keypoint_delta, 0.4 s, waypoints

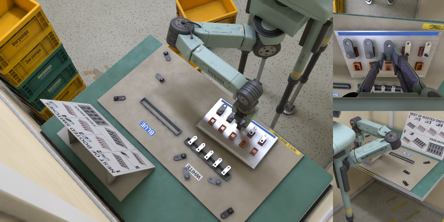R 196 1307 572, 0 100 0, 75 0 -66, 22. Base. Camera 1376, -7 90 44, 100 8 0

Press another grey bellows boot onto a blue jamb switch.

R500505500507501493493501506 B500500500
